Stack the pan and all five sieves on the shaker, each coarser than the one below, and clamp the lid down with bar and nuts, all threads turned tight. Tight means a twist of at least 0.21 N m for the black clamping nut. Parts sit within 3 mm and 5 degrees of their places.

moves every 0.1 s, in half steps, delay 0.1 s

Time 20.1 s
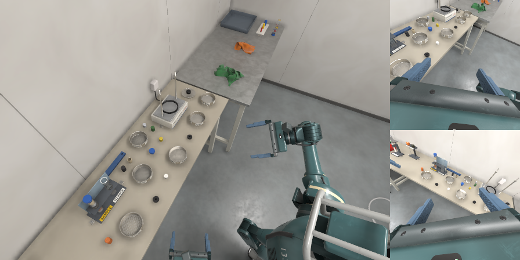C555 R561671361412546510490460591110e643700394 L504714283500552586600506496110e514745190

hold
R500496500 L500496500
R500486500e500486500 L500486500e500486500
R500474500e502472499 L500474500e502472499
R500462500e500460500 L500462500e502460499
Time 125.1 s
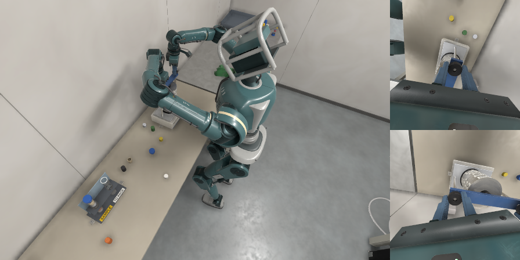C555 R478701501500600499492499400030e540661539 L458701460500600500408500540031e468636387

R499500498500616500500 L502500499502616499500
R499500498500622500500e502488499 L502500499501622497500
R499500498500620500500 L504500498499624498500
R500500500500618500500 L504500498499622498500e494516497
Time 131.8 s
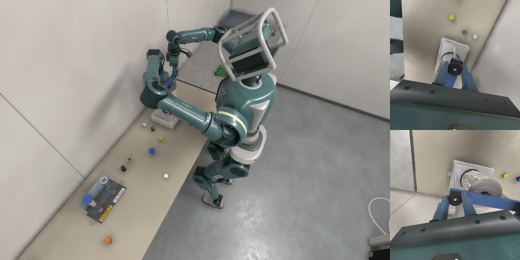C555 R478702501500600500498500400030e540661539 L458701460500600500406500535031e467638386

R497500499500614500500 L502500499499614498500
R497500499500622500500 L502500499499622498500
R497500499500624500500e502488499 L502500499499624498500
R498500501500622500500 L501500497499622498500
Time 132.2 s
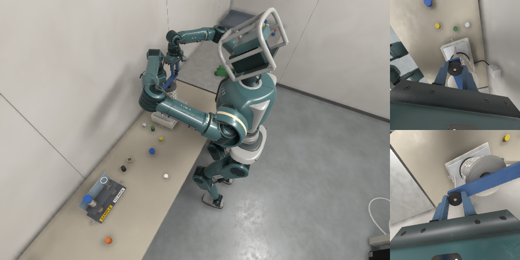C555 R478702500500600499432500427030e540661539 L458701460499600500453499589031e465642386

R500500500500622500500 L501500497499622498500
R500500500500624500500 L501500497499622498500
R500500500500622500500 L501500497499620498500
R501500502500620500500e504486500 L501500497499622498500
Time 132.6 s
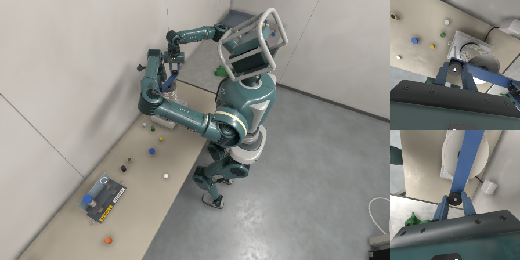C555 R477702500500600500400500507030e541659539 L458701460499600501539500592031e464646385

R501500502500620500500 L501500497499622498500
R503500501500620500500 L501500497499622498500e496510502
R503500501500620500500 L501500497499620498500
R503500501499622498500 L501500497499622498500
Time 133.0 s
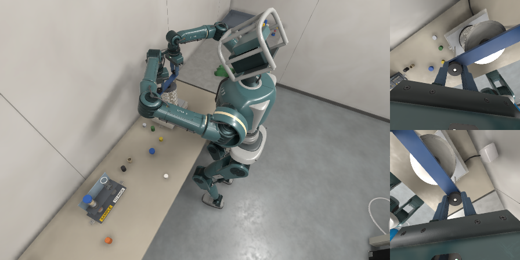C555 R477702500500600500442500581030e541656538 L458701460499600501596500529031e462650385

R504500498497620499500 L501500497499622498500
R504500498498620501500 L501500497499622498500
R504500498499622498500e504486498 L501500497499622498500
R504500498497620499500 L501500497499620498500
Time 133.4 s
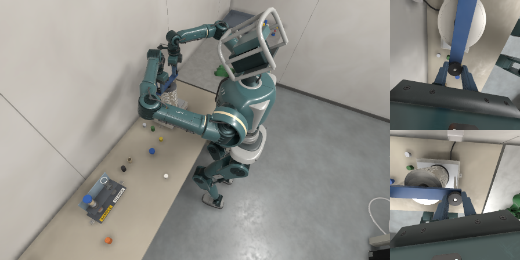C555 R477702501500600500516500599030e542655538 L458702460500600501588501453031e462653385

R504500498498620501500 L501500497499620498500
R504500498497620499500 L501500497499620498500
R503500496497620499500 L499500498499622498500
R503500496498620501500e504484498 L499500498499622498500e499504503
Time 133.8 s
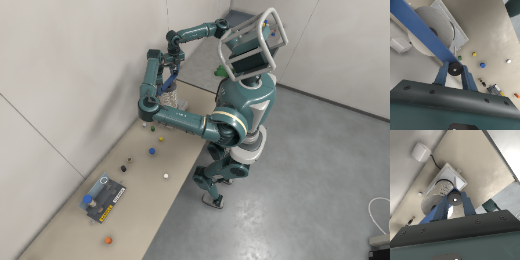C555 R477702501500600500591500541030e542652538 L458702460500600501509501400031e461656385

R503500496498620501500 L499500498500618500500
R503500496498618501500 L499498498500616500500
R501500497498580501500 L499498498500580500500
L499498498500536500500
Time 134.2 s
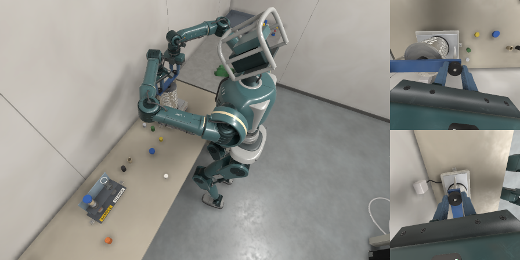C555 R478702501500600500594500465030e543649537 L458702460500600500437500422031e461658385

R501500497500506500500
hold
hold
R501500497500500500510 L500498500500498500510
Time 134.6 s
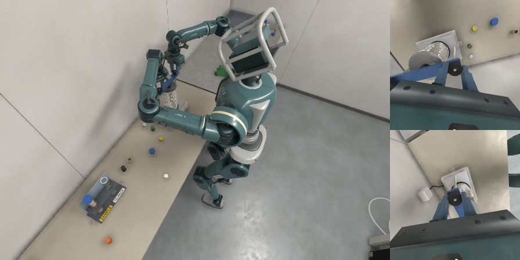C555 R478702501500600500582500443030e543649537 L458702460500600500419500442031e461658386

R501500497498500501509 L500498500500498500509
hold
R500502500500498500500
hold
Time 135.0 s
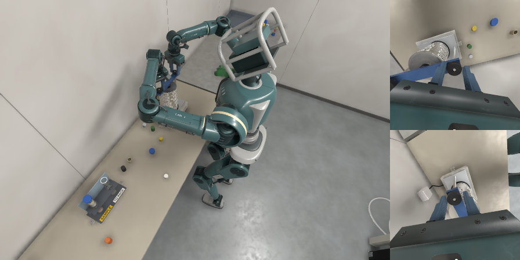C555 R478702500500600499582500442039e543649538 L458701459500600500419500441040e461658386

hold
R500500500500498500500 L500500500500496500500
R500500500500460500500 L500500500498460501500
R500498500500414500500 L500502500498414501500
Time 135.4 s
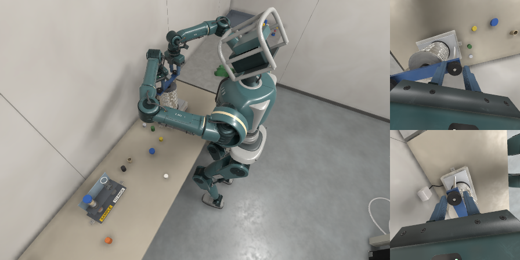C555 R478702500500600500582500443039e543649537 L458701460500600500420500440040e461658386

R500498500500388500500 L500500500500388500500
R498500501500382500500e498508501 L500500500501382502500
R500502500500378500500 L500500500501378502500
R500500500500378500500 L500500500500378500500e504482498
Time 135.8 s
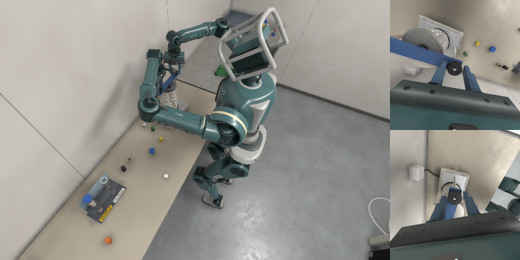C555 R478702500500600499600500502039e542651538 L458702460500600500469500405040e461657386

R500500500501380502500 L500500500500380500500
R500500500501380502500 L500500500498380501500
R500500500500380500500 L502500499500380500500
R500500500500380500500 L500500500500380500500
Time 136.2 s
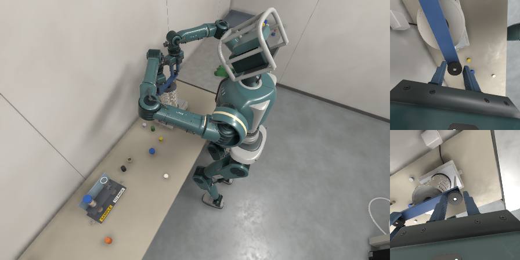C555 R478702500500600500562500579039e542654538 L458702460500600500554500416040e462654385

R500500500500380500500e498508501 L499500498500380500500
R500500500500380500500 L500500500499380503500
R500498500500380500500 L500500500499380503500
R500500500500380500500 L501500502500380500500e505480502
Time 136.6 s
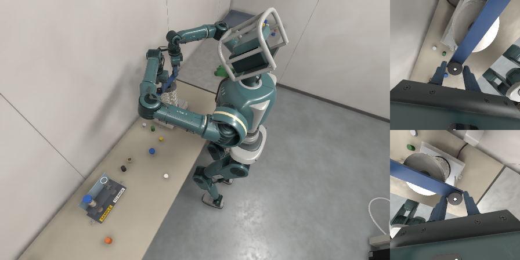C555 R478702500500600500468500595039e541656539 L458702459500600500600500500040e462651385

R500500500500378500500 L500500500500378500500
R500500500501378502500 L500500500500380500500
R500500500501380502500 L500500500498382501500
R500500500500380500500e500502500 L500500500498380501500
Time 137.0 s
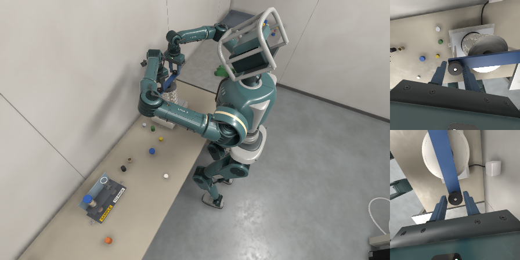C555 R478702500500600500406500535039e541659539 L458702460500600500564500577040e463648385

R500500500500380500500 L500498500499380503500
R500500500500382500500 L501500497501380502500
R500500500500380500500 L500500500501380502500e510476502
R500500500500378500500 L500500500500378500500
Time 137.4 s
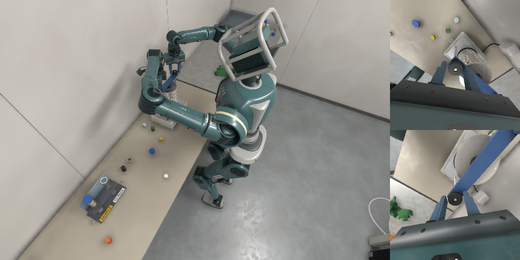C555 R478702500500600499413499450039e541660539 L458702460500600500481500598040e464644385

R500500500500380500500 L500500500498380501500
R498500501501384502461 L500500500498386501460
R497500499501420502500 L500500500500420500500
R500500500502466499500 L500500500500464500500
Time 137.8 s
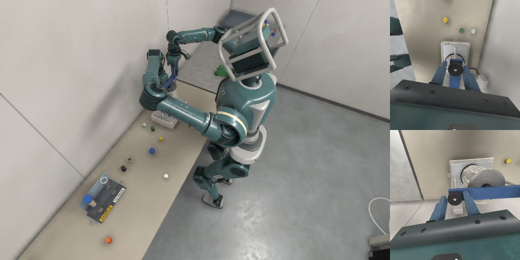C555 R477702500500600499483499401036e540662539 L458702460500600500413500549034e467639386

hold
R502500499500502500500 L502500499500504500500
R502500499500540500500e503492501 L502500499500540500500
R502500499500586500500 L502500499499588498500
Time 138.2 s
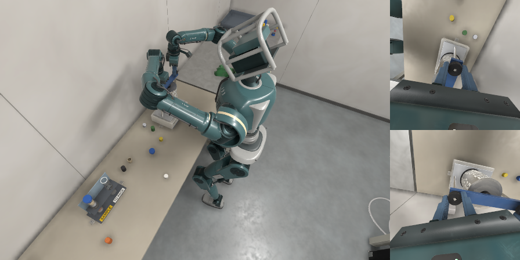C555 R477702501500600499497499400030e540662539 L458702460499600500406500535030e467639386

R502500499500614500500 L502500499501614497500
R501500497499620498500 L502500499501620497500
R501500497499620498500 L502500499499622498500
R501502497499620498500e502488499 L502500499499622498500
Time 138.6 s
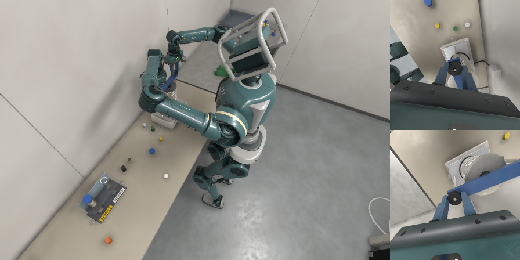C555 R477702501500600500431500428030e541661539 L458702460499600500453500588030e465643386

R501502497497620499500 L504500498501622497500
R501502497497618499500 L504500498499620498500
R501502497500620500500 L504500498499622498500e496512502
R501502497500622500500 L503500496498622496500
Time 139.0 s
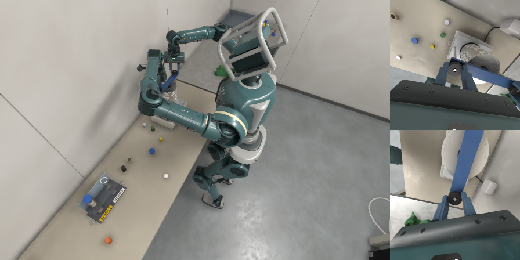C555 R477702501500600500400500507030e541659539 L458702460499600500539500592030e463647385

R501502497498620501500 L503500496499620498500
R501502497498620501500e504486500 L503500496499620498500
R502502499498620501500 L501500497499620498500
R502502499498620501500 L501500497499622498500
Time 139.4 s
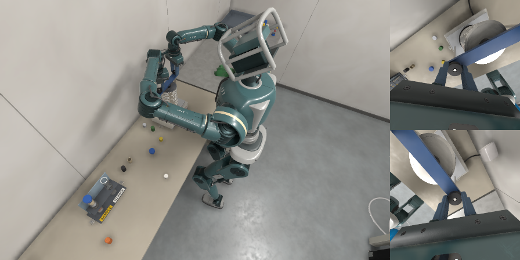C555 R478702501500600500442500582030e541657539 L458702460499600501596501528030e462650385

R502502499498620501500 L501498497499620498500
R502502499497620499500 L501498497499620498500
R502502499497620499500 L501498497499620498500
R502502499497620499500e504484498 L501498497499620498500
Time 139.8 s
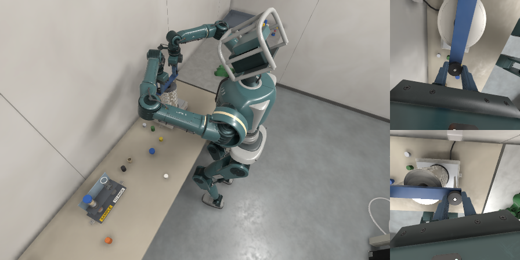C555 R477702500500600500527500596030e542655538 L458702460499600501582501443030e461654385

R502502499498622501500 L501498497499622498500
R502502499498622501500 L501498497497622499500
R502502499498620501500 L501498497497620499500e500502504
R502502499498620501500 L499498498497618499500
